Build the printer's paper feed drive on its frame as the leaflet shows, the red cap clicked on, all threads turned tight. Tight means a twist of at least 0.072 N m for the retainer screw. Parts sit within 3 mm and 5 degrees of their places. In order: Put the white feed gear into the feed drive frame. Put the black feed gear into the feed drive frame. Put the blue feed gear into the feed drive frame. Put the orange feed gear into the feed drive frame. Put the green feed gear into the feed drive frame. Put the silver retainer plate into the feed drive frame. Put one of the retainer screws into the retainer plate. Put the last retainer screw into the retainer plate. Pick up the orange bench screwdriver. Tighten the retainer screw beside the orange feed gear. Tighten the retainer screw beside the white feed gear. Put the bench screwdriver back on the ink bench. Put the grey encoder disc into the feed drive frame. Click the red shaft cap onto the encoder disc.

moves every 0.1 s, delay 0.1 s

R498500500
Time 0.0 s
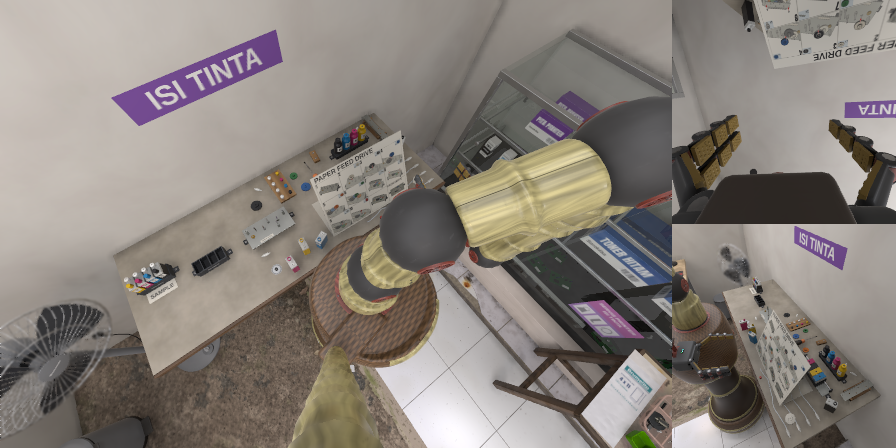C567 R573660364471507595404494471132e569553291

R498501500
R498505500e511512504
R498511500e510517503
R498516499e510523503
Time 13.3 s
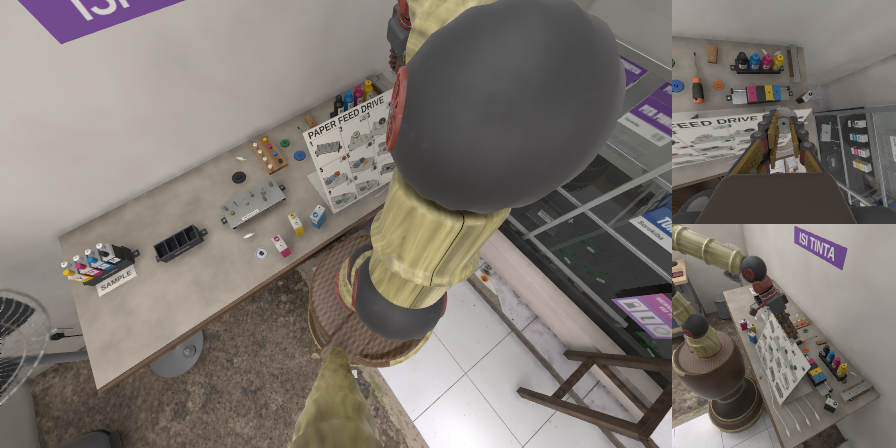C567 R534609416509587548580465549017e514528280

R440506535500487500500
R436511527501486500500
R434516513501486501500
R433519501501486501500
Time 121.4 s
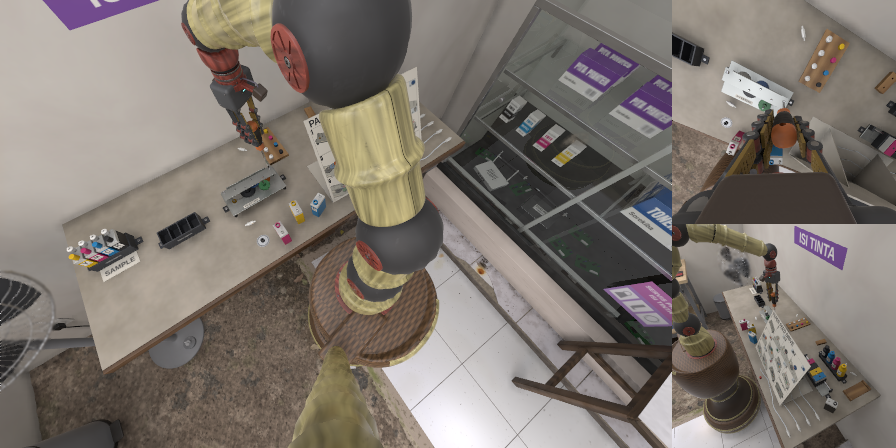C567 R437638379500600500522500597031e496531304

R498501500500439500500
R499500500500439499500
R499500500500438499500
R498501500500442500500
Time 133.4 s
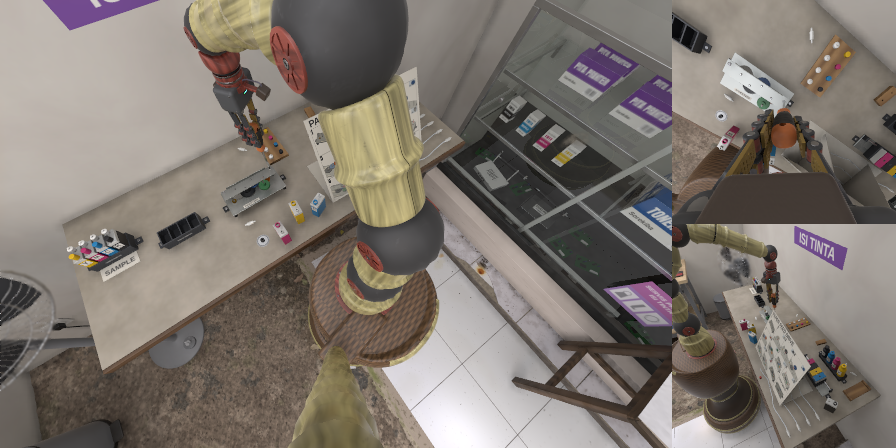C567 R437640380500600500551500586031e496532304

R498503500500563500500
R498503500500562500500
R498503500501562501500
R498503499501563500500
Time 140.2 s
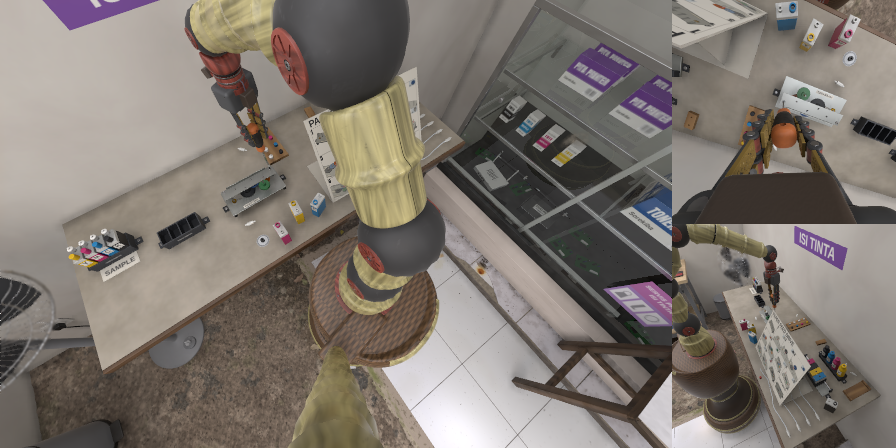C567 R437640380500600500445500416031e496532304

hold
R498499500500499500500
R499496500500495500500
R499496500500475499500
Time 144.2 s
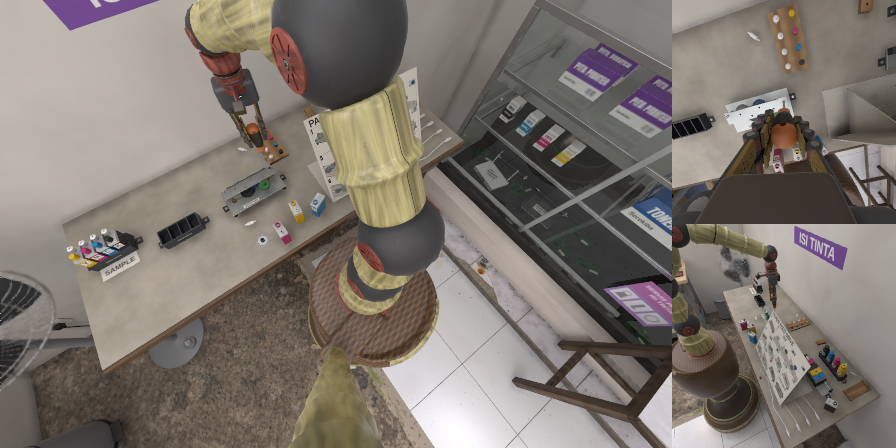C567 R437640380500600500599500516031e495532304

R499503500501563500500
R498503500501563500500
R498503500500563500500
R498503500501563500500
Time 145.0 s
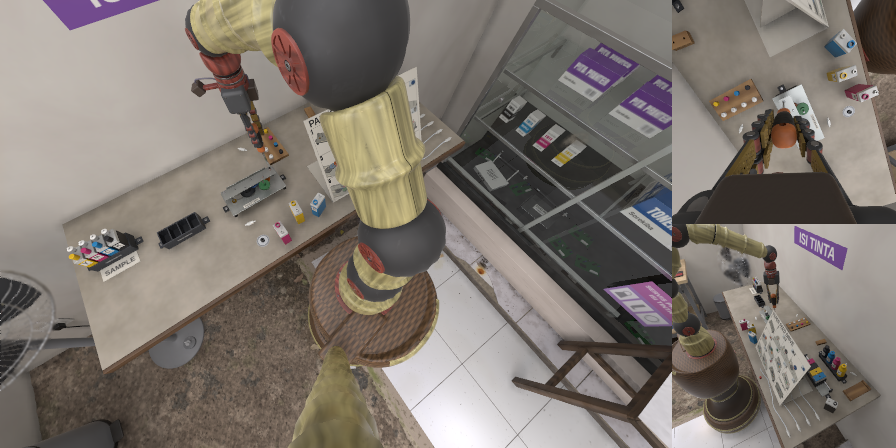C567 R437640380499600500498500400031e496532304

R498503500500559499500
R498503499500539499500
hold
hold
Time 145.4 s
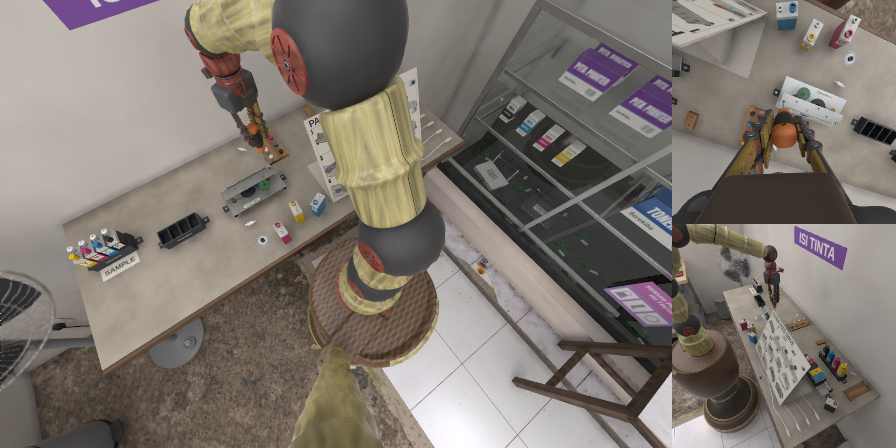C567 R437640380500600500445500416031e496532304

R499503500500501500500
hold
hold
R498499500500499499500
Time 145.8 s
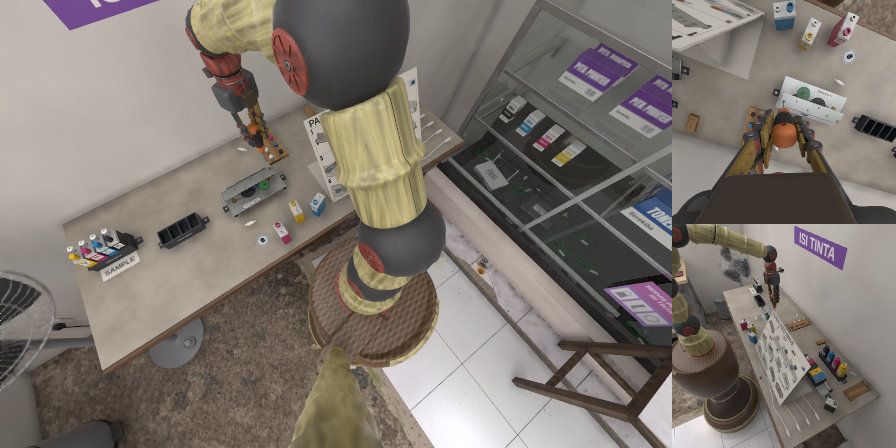C567 R437640380499600500445500416031e496532304

R498496500500495499500
R498496500500475499500
R498498499500453500500
R498500499499441500500
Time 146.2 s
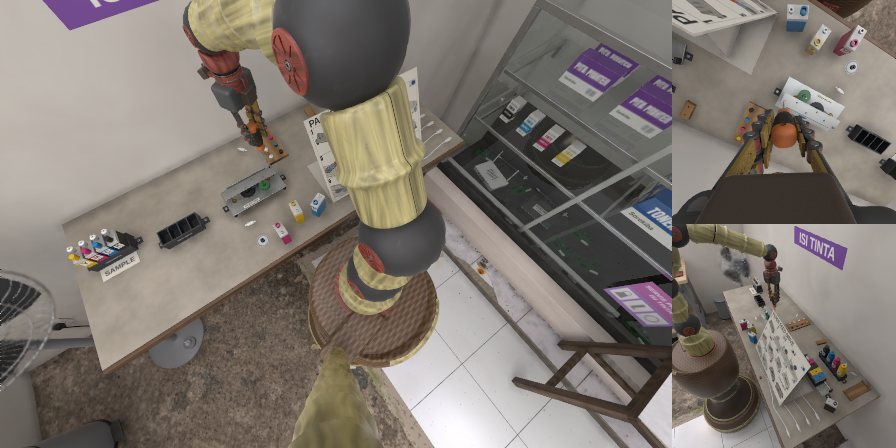C567 R437639379500600500476500403031e496532303

R499500500499439500500
R499500500500439499500
R498500500500439499500
R498500500500438500500
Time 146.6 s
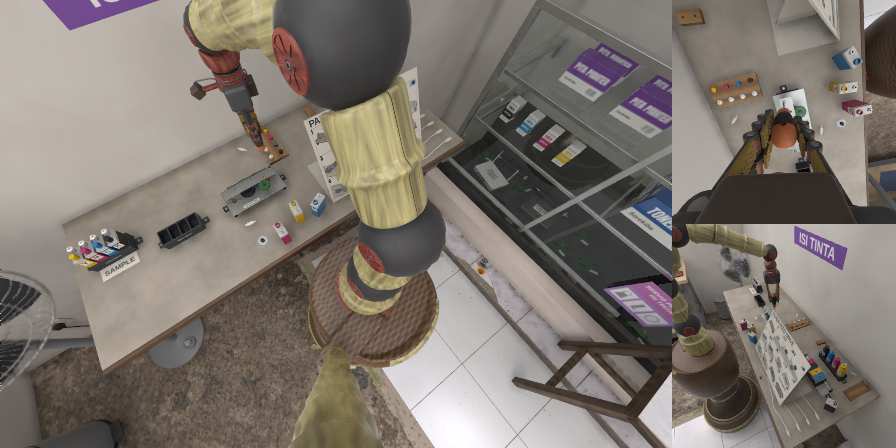C567 R437639379500600500558500419031e496532303

R498501500499438500500
R499501500500438500500
R498501500500439499500
R498500500500439499500
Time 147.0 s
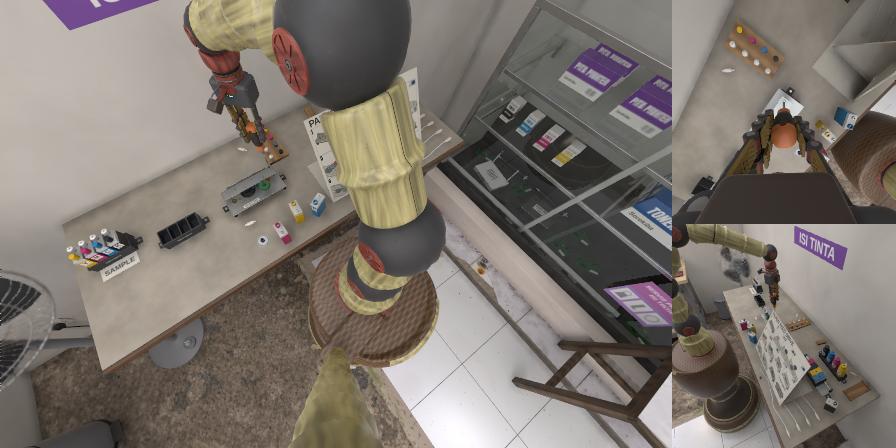C567 R437639379500600500600500493031e496532303

R498501500500439499500
R499501500500438500500
R499501500499438500500
R498500500499438500500
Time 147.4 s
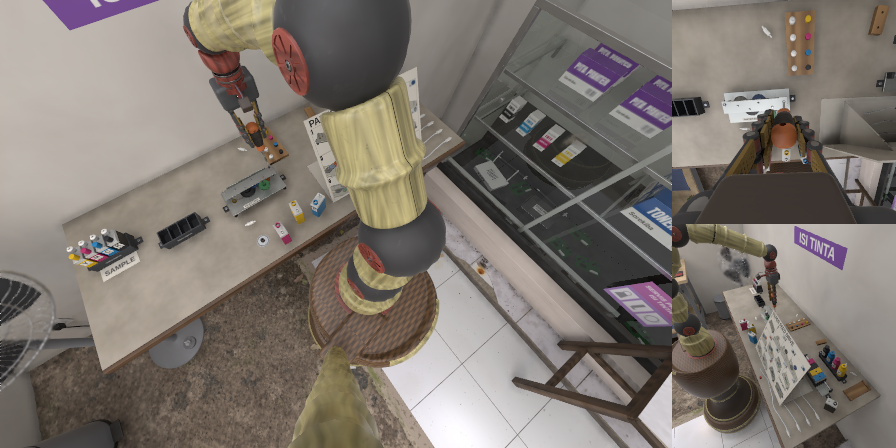C567 R438639379500600500570500572031e496532303

R498500500500439499500
R498501500500439499500
R498501500500438500500
R498501500500438500500
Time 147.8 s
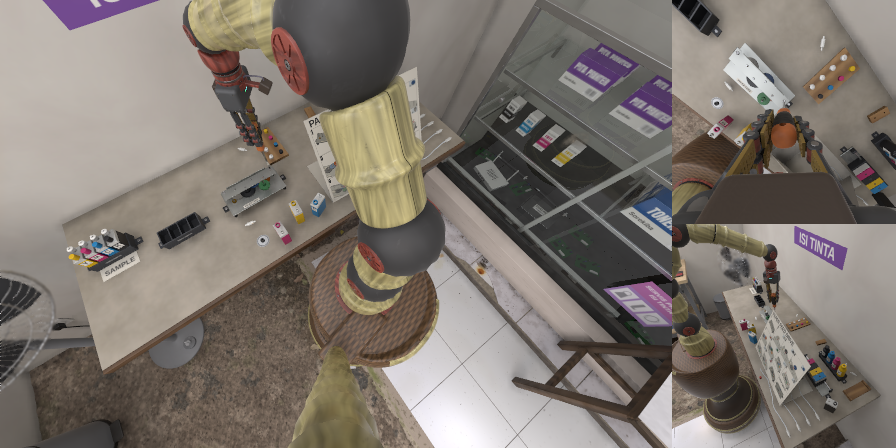C567 R437639380500600500501500600031e496532304

R499500500500438500500
R499500500500439500500
R498501500500443500500
R498504500500463499500
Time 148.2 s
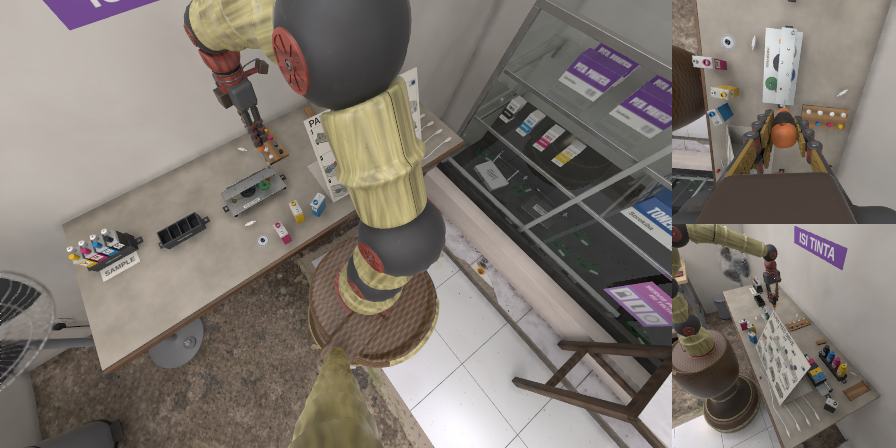C567 R438639380500600500418500558031e496532303

R498507499500488499500
R498506500500520500500
R499504499500544500500
R498503500500556500500
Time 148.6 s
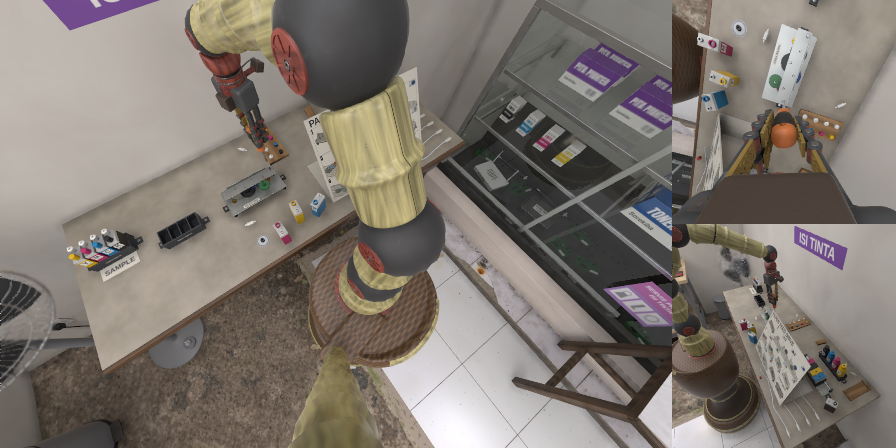C567 R437640380500600500429499570031e496532304

R498503500500559500500
R498503500500559500500
R498503500500559500500
R498503500500559500500
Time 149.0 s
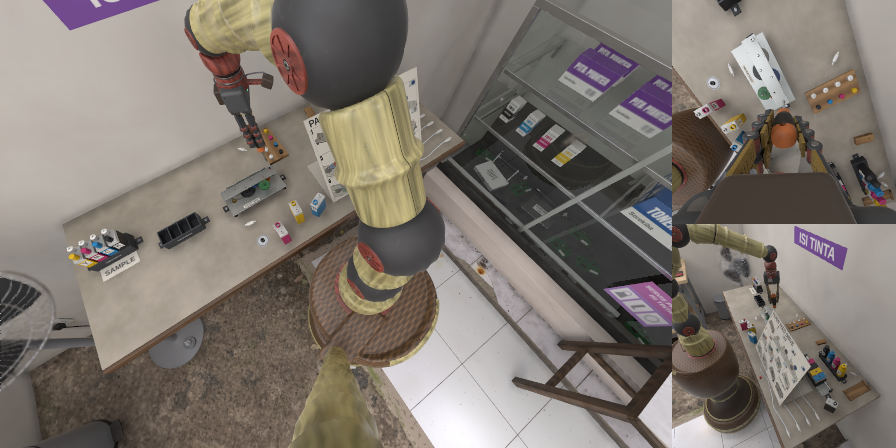C567 R437640380500600500503500600031e496532304

R498503500500559500500
R499503499500559501500
R499503499501559501500
R498503499500560500500
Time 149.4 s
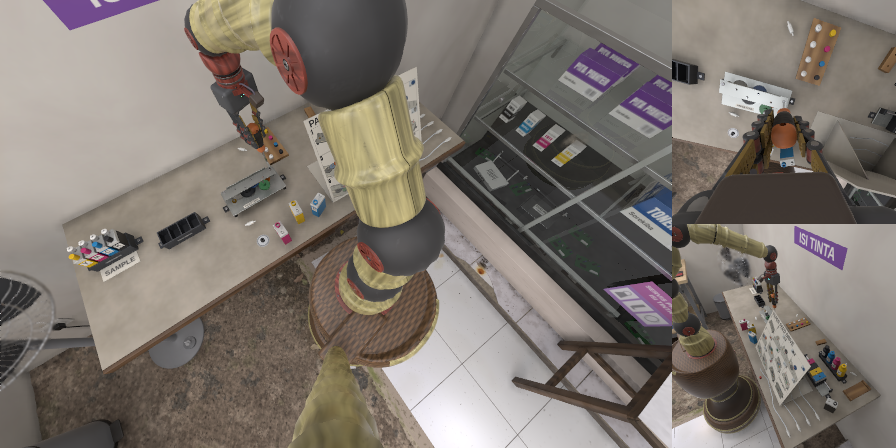C567 R437640380500600500575500566031e496532304

R498503500500560500500
R498503500500559500500
R498503500500559500500
R498503500500559500500
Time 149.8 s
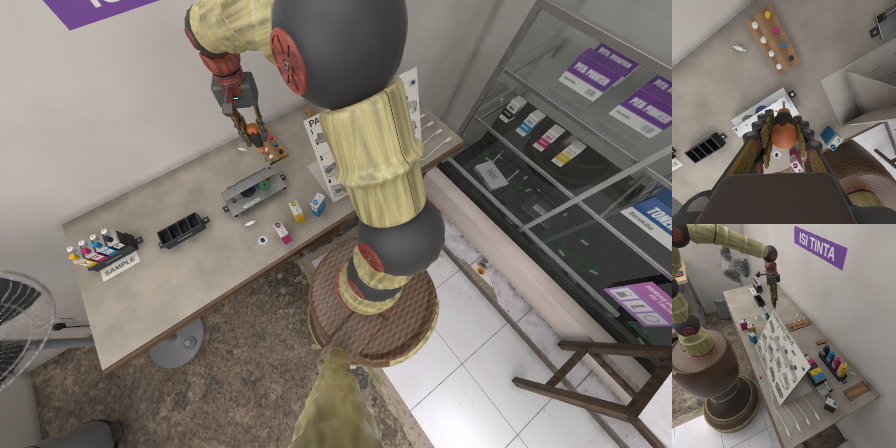C567 R437640380500600500599500489031e495532304

R498503500501559500500
R499503499501560500500
R499503499501556500500
R499503500500537500500
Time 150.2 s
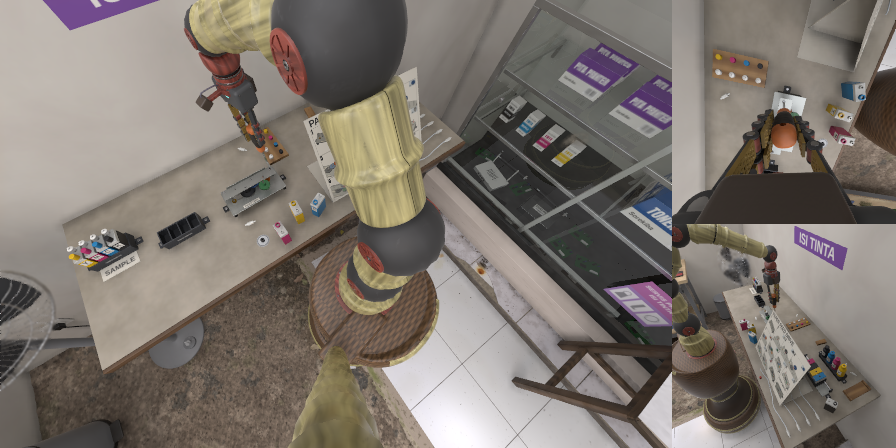C567 R437640380500600500562500422031e496532304

R498503500500517500500
hold
hold
R499503500500499500500
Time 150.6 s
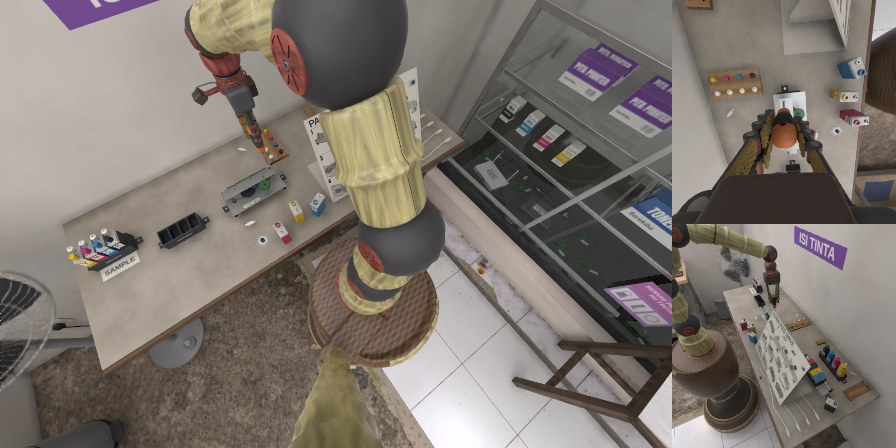C567 R437640380500600500552500414031e496532304

R499502500500495500500
R498499500
R498496500
hold
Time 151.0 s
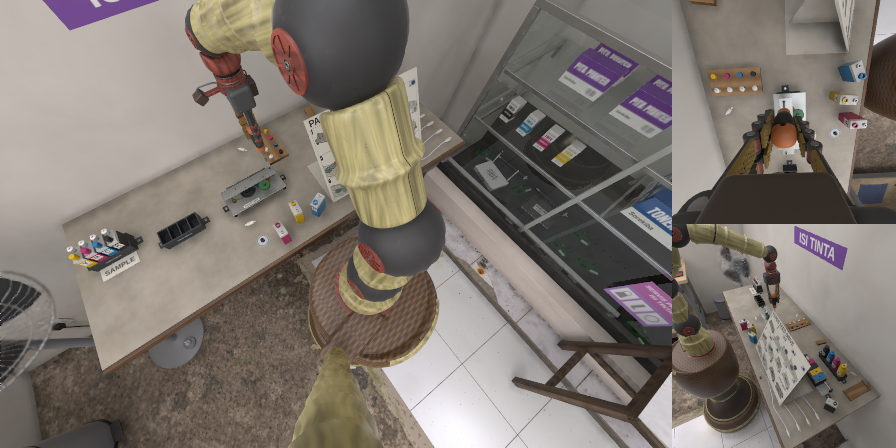C567 R437639379500600500556500417031e496532304

hold
R499500499
R498500500500499500500
R498500500
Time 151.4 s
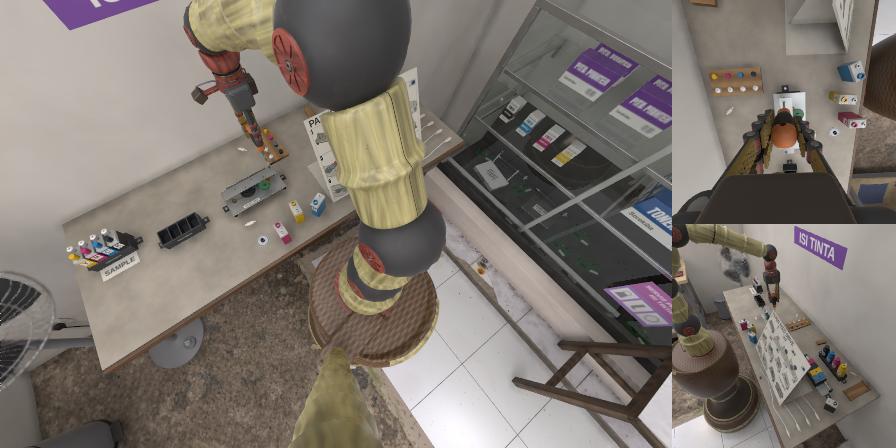C567 R437639379500600500556500417031e496532303

hold
R498499499
R498490499500497499500
R496482498500491499500
R492481496500477500500
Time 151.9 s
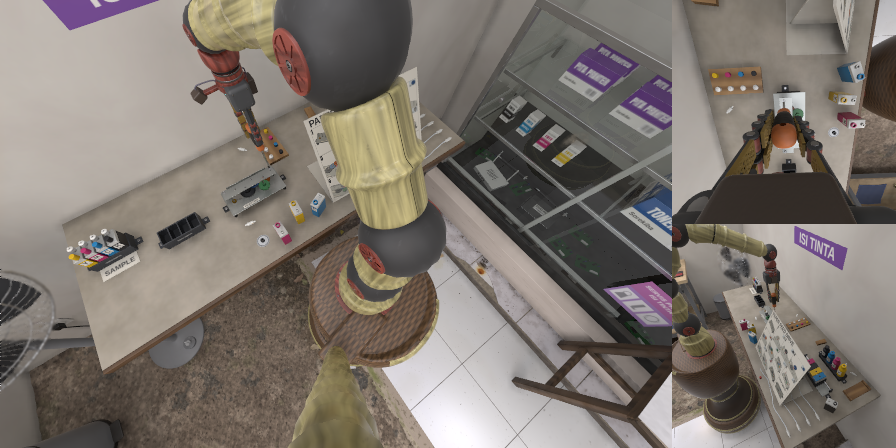C567 R437636379500600500559500419031e497531302

R488488493499462500500
R484494491499450500500
R481498490500445499500
R480500489500443500500
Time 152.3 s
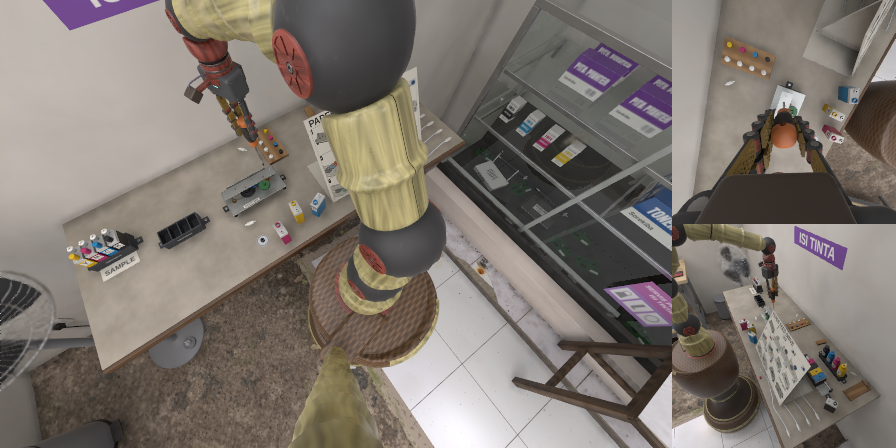C567 R433631376500600500593500463031e496531301

R480500488500442500500
R480501488499442500500
R480501488499442499500
R480501488499443500500
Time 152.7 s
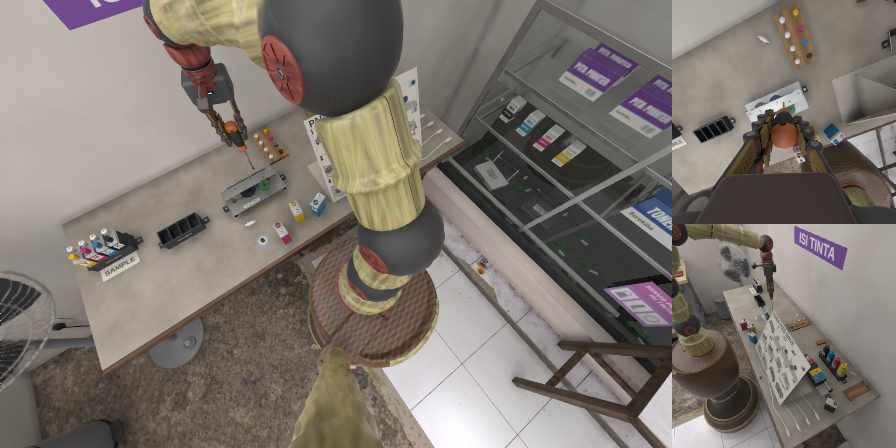C567 R425631371500600500590500543031e493532301

R481501489500442500500
R481500489500442500500
R480501488500442500500
R480501488499443500500
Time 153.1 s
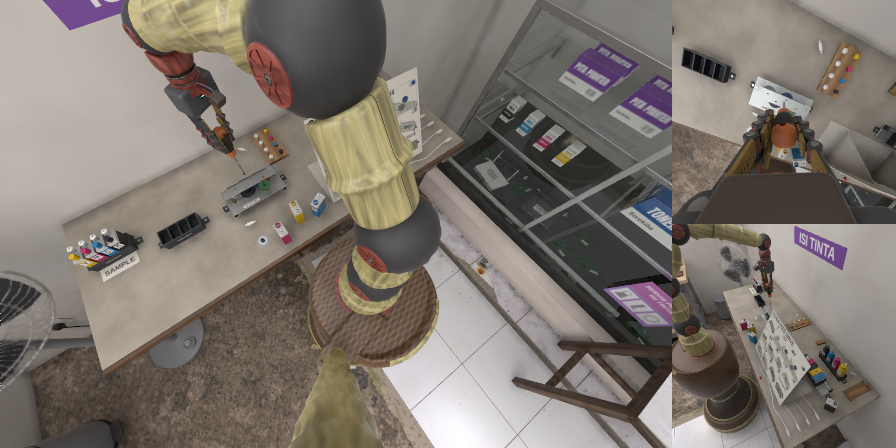C567 R418631367500600500530500595031e490532301

R480501488499443500500
R480501488500442500500
R480500488500442500500
R481500488500443500500
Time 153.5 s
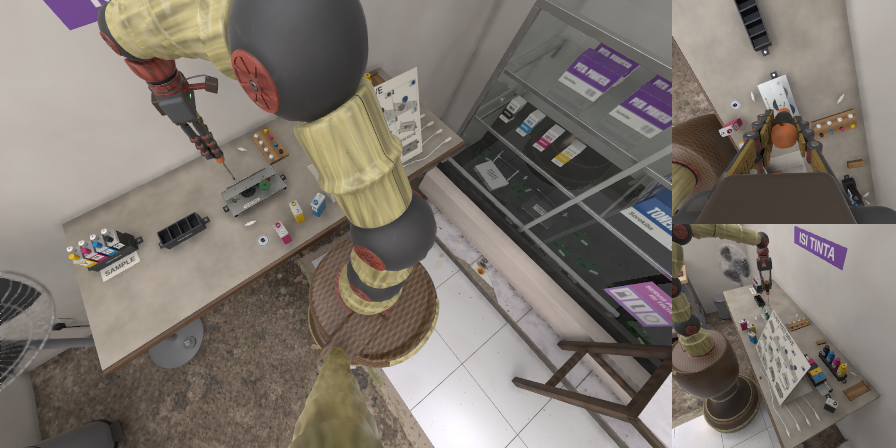C567 R411631361500600500451500587031e487533300

R481501489499444500500
R483504490499449500500
R485505492500455500500
R488506494500463501500
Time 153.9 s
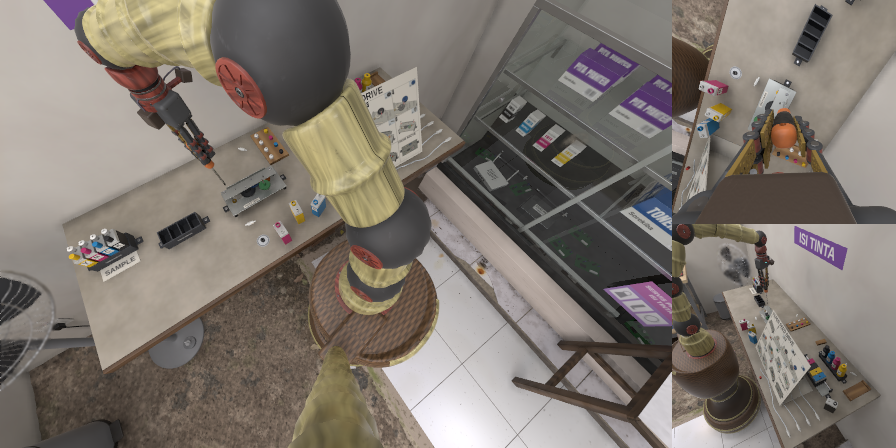C567 R404632357500600500405500530031e484534301

R491508495500470500500
R494511497500482500500
R496513498500492500500
R498509499
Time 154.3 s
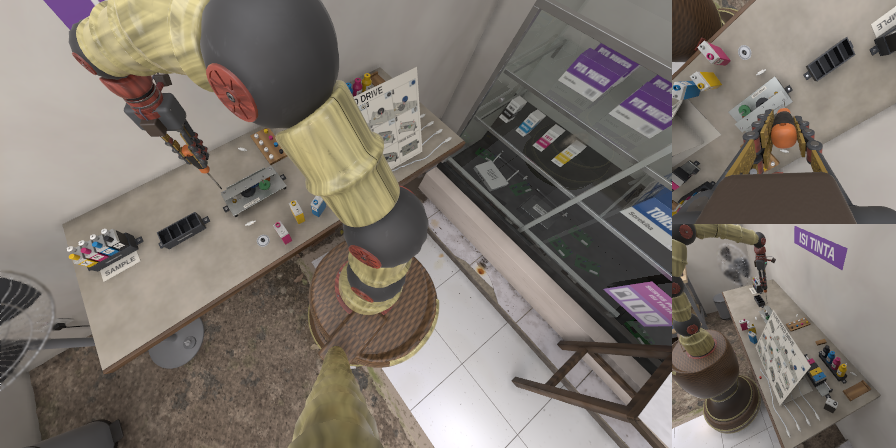C567 R401635355500600500400500494031e482535301

R499504500500499500500
hold
hold
hold
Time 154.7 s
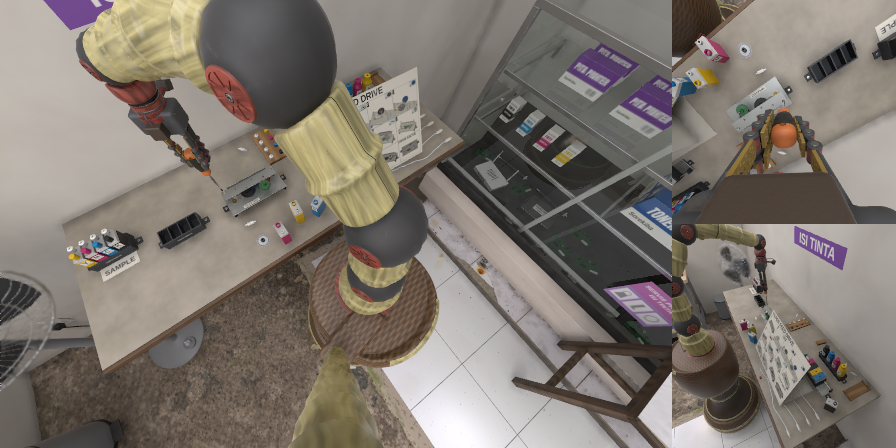C567 R402637355500600500400500493031e482535301

R498502500500517500500
R499502500500533500500
R499503500500541500500
R499503501500539500500
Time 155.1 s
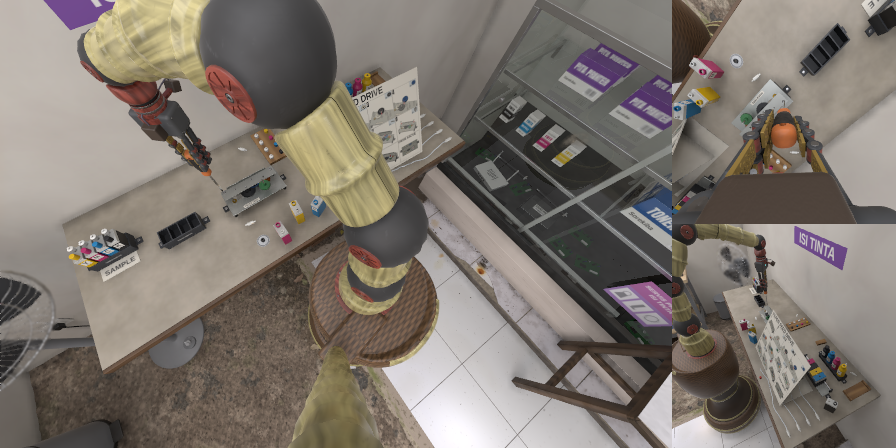C567 R402637355500600500402500522031e482535301

R499505500500525499500
R499506500
R498506500500501500500
R499505500500504500500
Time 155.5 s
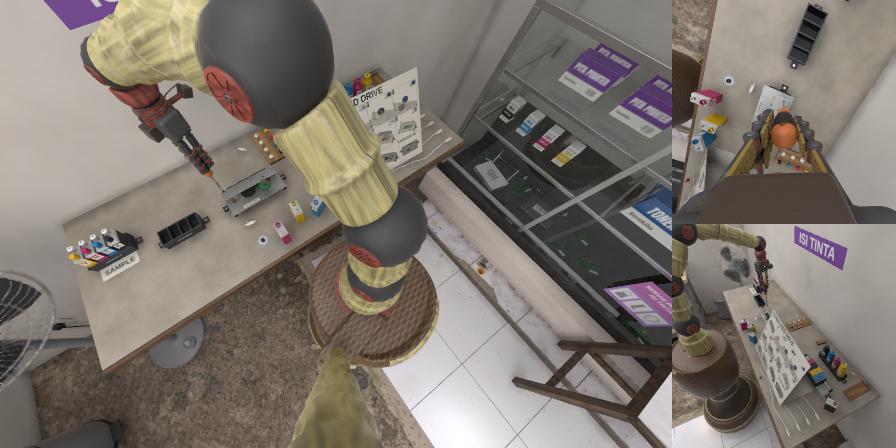C567 R402639356500600500413500550031e481535301

R499504500500523500500
R498504500500543500500
R498504500500554500500
R498504500500557500500
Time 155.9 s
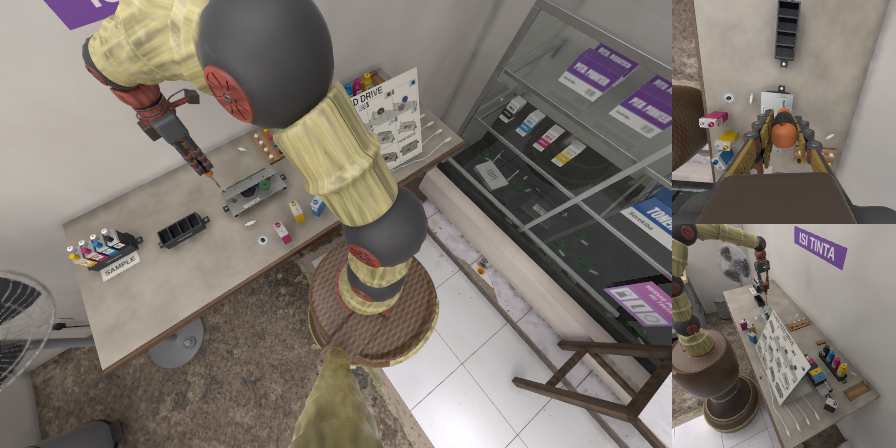C567 R402639356500600500447500585031e481536302

R498504500500558500500
R498504500500558500500
R499504500500557500500
R499504500501557500500
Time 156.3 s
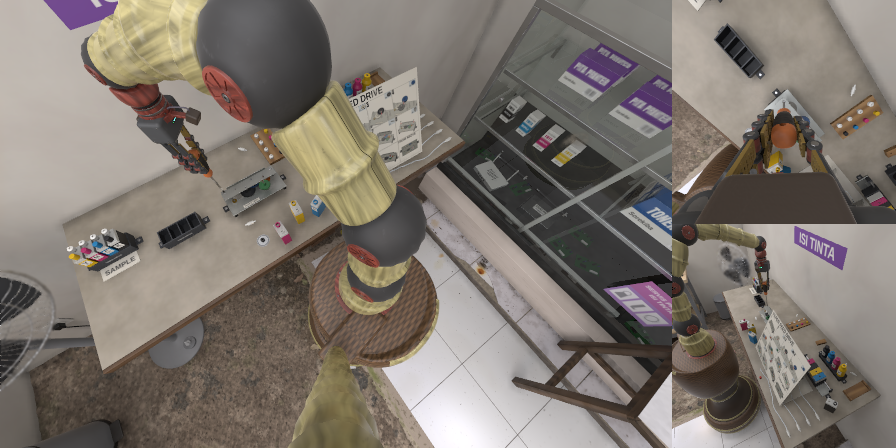C567 R402639356500600500525500597031e481536302

R499504499501558500500
R498504500501558500500
R499504500501558500500
R499504500500557500500
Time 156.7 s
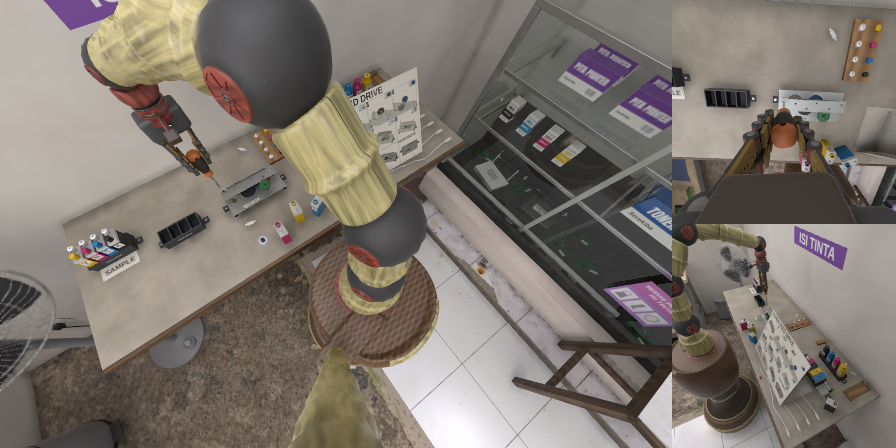C567 R402639356500600500588500548031e481536302

R499504500501557500500
R498504500501558500500
R498504500501558500500
R499504500501558500500
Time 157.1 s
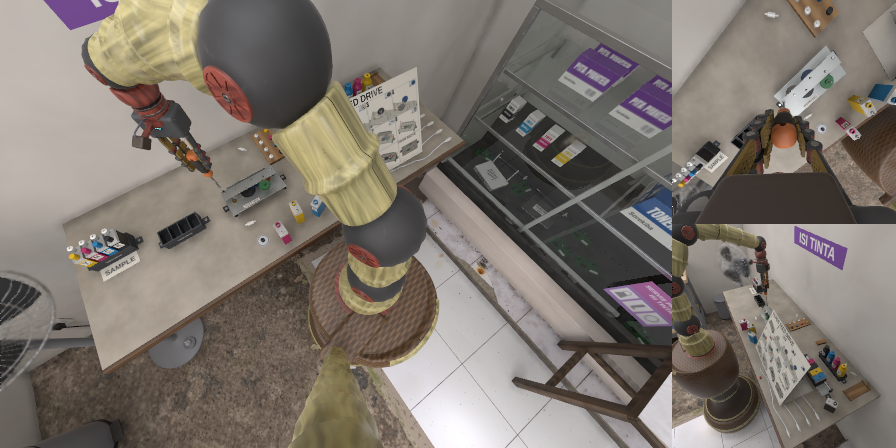C567 R402639356500600500595500469031e481536302

R499504500501557500500
R499504500501557500500
R499504500501558500500
R499504500501558500500
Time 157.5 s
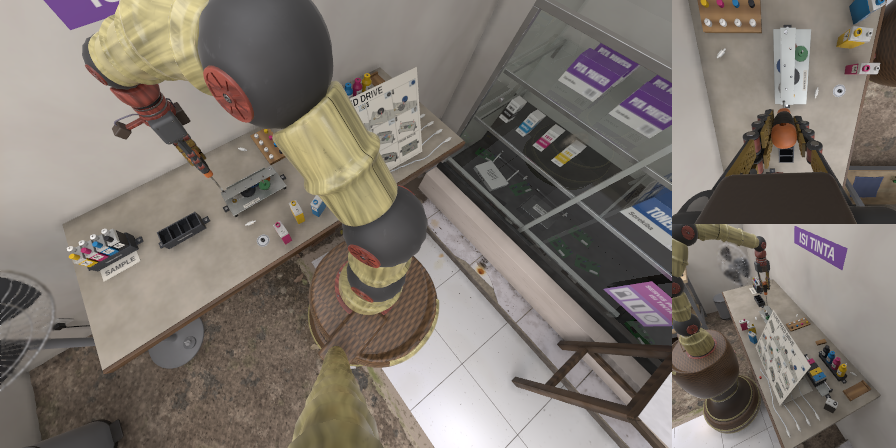C567 R402639356500600500543500410031e481536302

R498504500500558500500
R498504500500554499500
R498504500500535499500
hold
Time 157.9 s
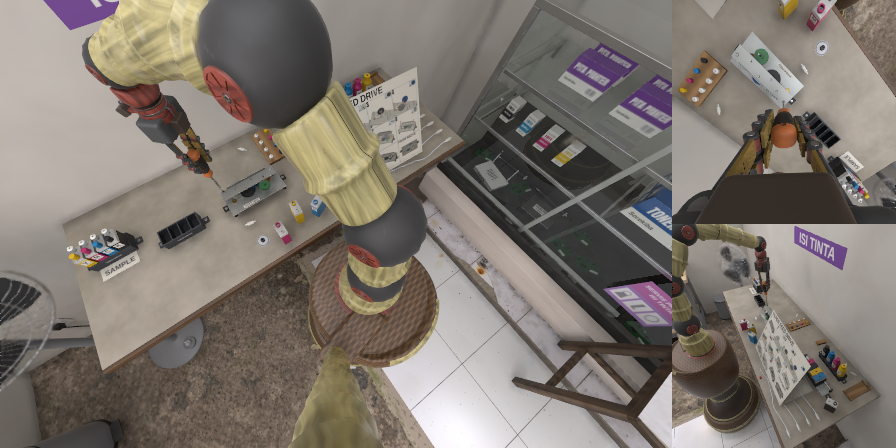C567 R401639356500600500476500403031e481536302

hold
hold
R499500499
R499496499500495500500
R499495500500474500500
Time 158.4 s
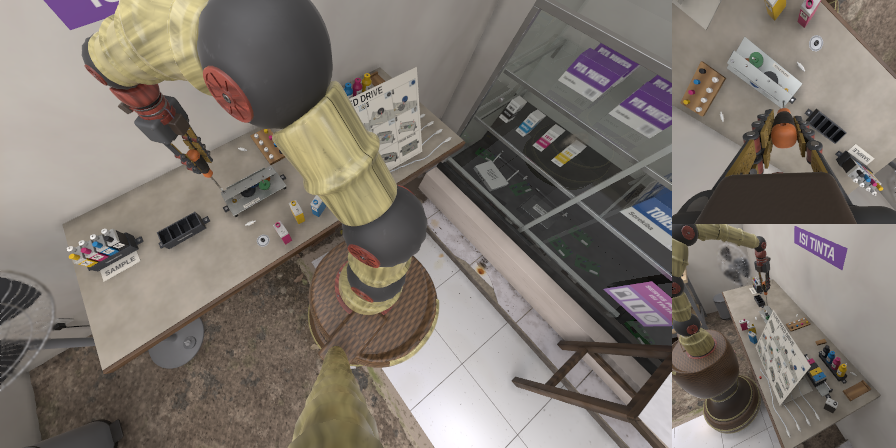C567 R402639355500600500474500403031e481535301

R499497500500453499500
R498500500500441499500
R498501500500439500500
R498501500500439500500
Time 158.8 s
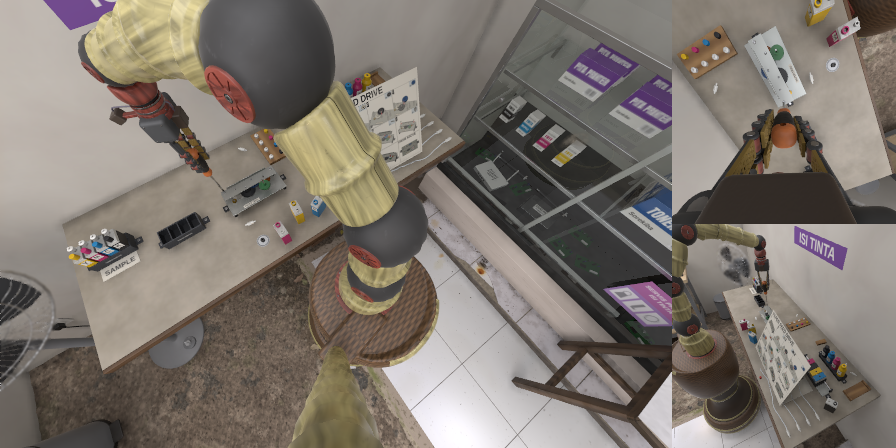C567 R402638355500600500539500408031e482535301

R498501500500439500500
R498501500499438499500
R498501500499438499500
R499501500500439500500
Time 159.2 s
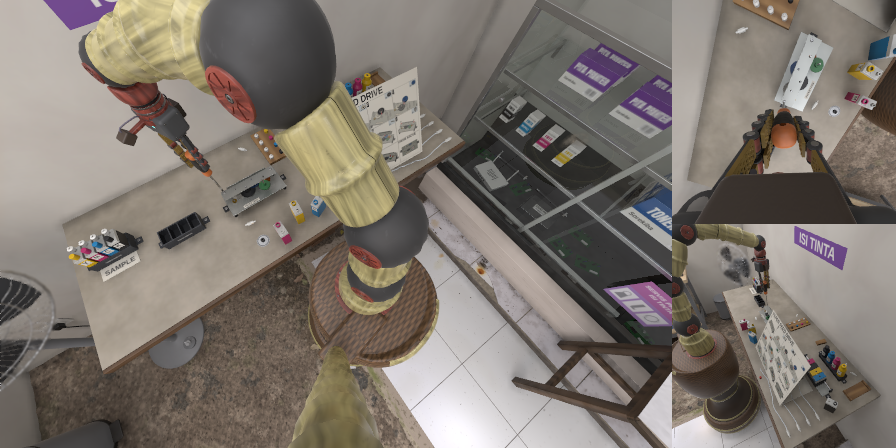C567 R402638355500600500595500470031e481535302

R499500500500439500500
R499500500500439500500
R498501500500438499500
R498501500500438499500
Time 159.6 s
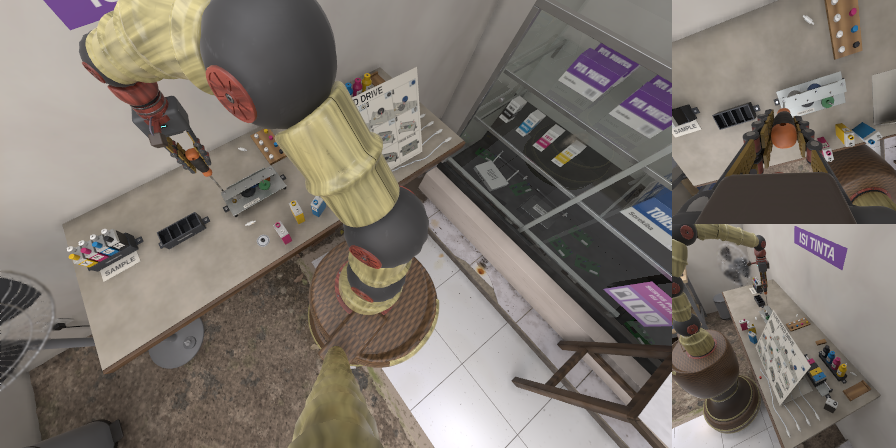C567 R402638355500600500585500553031e482535301

R498501500500438499500
R498501500500439500500
R498501500500439500500
R498501500500439499500
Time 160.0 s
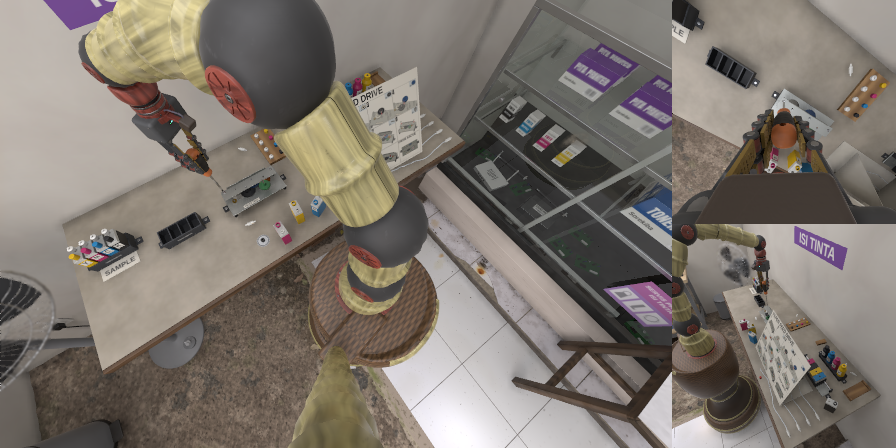C567 R402638355500600500524500597031e482535301

R499501500500438499500
R498501500500438499500
R498500500499438500500
R498500500499439500500
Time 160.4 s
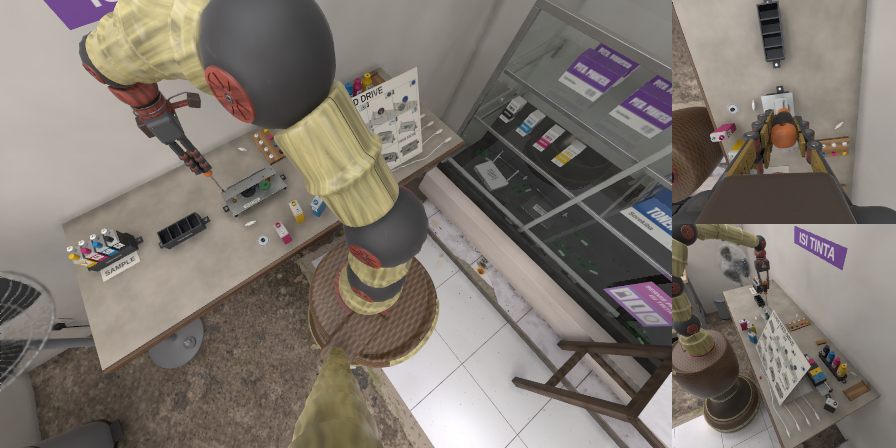C567 R402638355500600500433500574031e481535301

R499501501500443500500
R499505500500463500500
R498507500500488500500
R498506500500521500500
